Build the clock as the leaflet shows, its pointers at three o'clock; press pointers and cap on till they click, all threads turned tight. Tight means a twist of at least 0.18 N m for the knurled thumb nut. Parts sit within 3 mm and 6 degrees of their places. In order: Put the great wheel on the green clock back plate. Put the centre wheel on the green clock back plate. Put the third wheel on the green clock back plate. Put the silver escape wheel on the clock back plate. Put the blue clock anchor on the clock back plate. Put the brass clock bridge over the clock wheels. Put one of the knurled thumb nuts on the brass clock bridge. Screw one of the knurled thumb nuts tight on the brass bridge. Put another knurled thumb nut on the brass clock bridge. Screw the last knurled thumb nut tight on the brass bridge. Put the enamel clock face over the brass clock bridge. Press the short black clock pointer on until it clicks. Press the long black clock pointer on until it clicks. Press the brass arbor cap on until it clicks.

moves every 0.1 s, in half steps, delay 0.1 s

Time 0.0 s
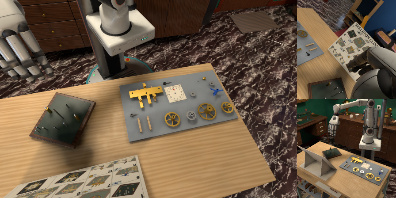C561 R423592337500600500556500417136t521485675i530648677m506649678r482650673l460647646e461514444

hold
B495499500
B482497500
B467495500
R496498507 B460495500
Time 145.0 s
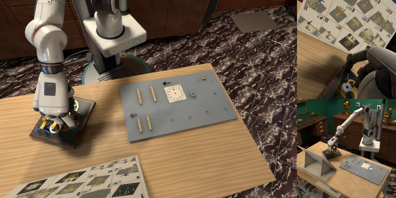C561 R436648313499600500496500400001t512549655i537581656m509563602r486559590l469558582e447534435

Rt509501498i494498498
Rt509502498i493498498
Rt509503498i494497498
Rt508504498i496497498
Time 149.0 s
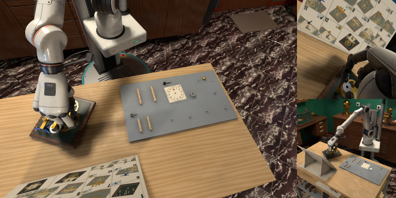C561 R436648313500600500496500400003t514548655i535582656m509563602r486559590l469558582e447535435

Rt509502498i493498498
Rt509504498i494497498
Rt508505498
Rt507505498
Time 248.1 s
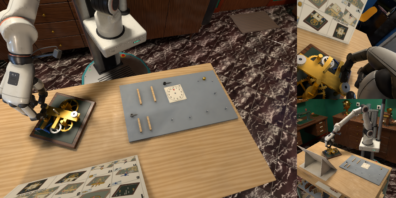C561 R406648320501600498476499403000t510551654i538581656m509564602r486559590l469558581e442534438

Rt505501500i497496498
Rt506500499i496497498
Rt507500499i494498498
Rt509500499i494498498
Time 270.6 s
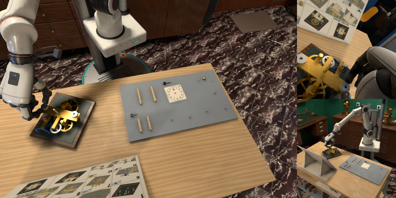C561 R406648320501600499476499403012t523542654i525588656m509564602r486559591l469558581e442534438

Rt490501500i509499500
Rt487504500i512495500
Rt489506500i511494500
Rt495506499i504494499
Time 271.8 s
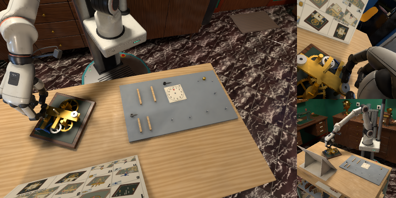C561 R405648320500600499476499403003t513548654i534582656m509564602r486559590l469558581e442534438

Rt509502499i494498498
Rt509502499i495497498
Rt508503498i496496498
Rt505498500i498501500
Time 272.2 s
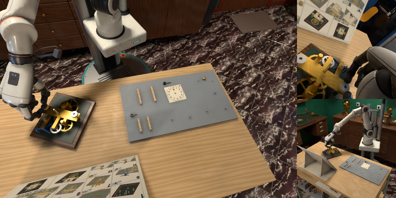C561 R405648320500600499476499403007t519546654i527584656m509564602r486559591l469558581e442534438

Rt503496500i499503500
Rt502495500i500505500
Rt498496500i502503500
Rt492499500i507501500
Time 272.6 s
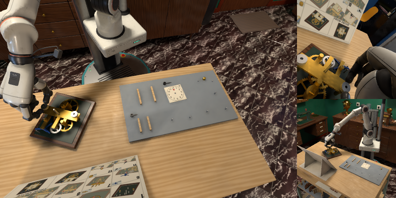C561 R406648320501600499476499403014t523541654i526589656m509564602r486559591l469558581e443534438

Rt488503500i512497500
Rt488506500i512494500
Rt493507500i507494500
Rt499507500i502495500
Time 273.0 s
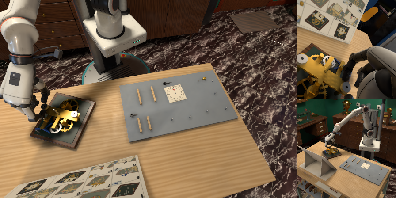C561 R405648320500600499476499403008t509545654i539583656m509564602r486559591l469558581e442534438

Rt503507499i497495499
Rt505506499i496494499
Rt504503499i496496498
R503502503t505502499
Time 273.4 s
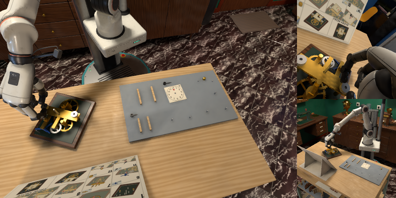C561 R406648320501600499476499403000t510551654i538580657m509564602r486559591l469558581e442534438

Rt506501499i496497498
Rt507500499i495498498
Rt509500499i495498498
Rt509501499i494498498
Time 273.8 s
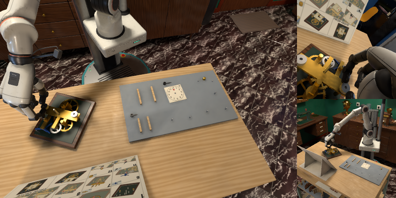C561 R406648320500600499476499403003t513548654i533583656m509564602r486559590l469558581e442534438

Rt509502499i495497498
Rt509503499i496497499
hold
Rt504498500i498502500
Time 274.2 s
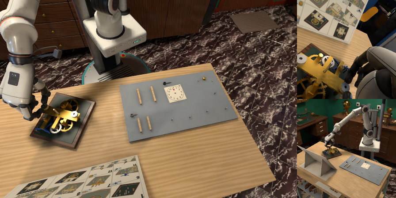C561 R405648320500600499476499403007t521545654i526584656m509564602r486559591l469558581e442534438

Rt502495500i499505500
Rt501495500i501505500
Rt495497500i505502500
Rt490501500i510498500
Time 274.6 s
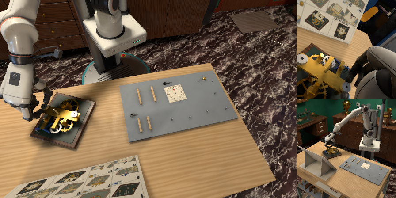C561 R406649320501600499476499403015t522541654i526589656m509564602r486559591l469558581e443534438

Rt487505500i512495500
Rt490507500i509494500
Rt496507499i504494499
Rt502507499i499495499
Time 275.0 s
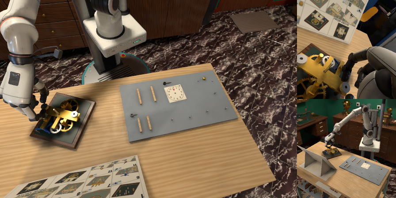C561 R405648320501600499476499403006t508546654i539582656m509564602r486559591l469558581e442534438

Rt505507499i497494499
Rt505504500i496495499
hold
Rt505501499i496497498
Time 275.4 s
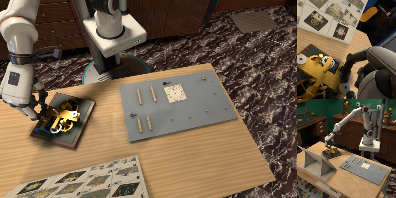C561 R406648320501600499476499403000t510551654i538580657m509564602r486559591l469558581e442534438

Rt507500499i496498498
Rt508500499i494498498
Rt509500499i494498498
Rt510501499i495497498
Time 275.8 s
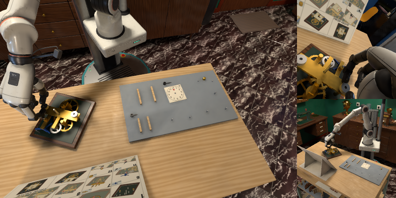C561 R405648320500600499476499403004t514548654i532583657m509564602r486559591l469558581e442534438

Rt509502499i495497498
Rt508503498
Rt505499500i498501500
Rt503496500i500504500
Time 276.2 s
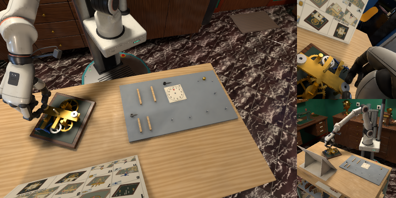C561 R405648320500600499476499403008t521545654i525584656m509564602r486559591l469558581e442534438

Rt501495500i500505500
Rt497497500i503503500
Rt491500500i508500500
Rt487504500i512496500
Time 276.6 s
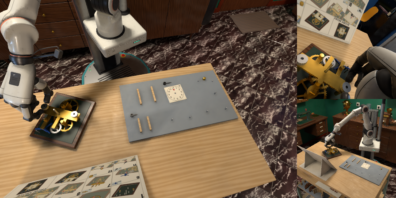C561 R406649320500600499476499403014t519541654i530589656m509564602r486559591l469558581e443534438

Rt488506500i511494500
Rt494506500i506494500
Rt501506499i501495499
Rt504507499i497495499
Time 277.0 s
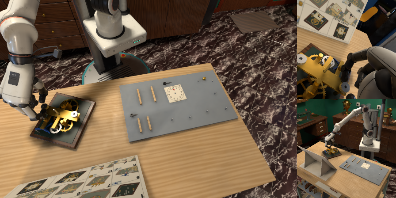C561 R405648320501600498476499403003t508548654i539581656m509564602r486559591l469558581e442534438

Rt505506499i496494498
Rt504503500i497496499
Rt505501500i497497499
Rt506500499i496497498
